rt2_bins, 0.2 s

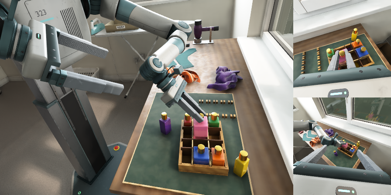R 475 -162 459, 36 71 -60, 74 -61 -28, 128. L 620 87 153, 68 7 -73, 10 -100 0, 23. Camera 775 -442 636, -49 67 -56, 85 50 -15

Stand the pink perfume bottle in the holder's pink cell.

0 128 128 128 128 128 128 0 127 127 122 128 128 128 229
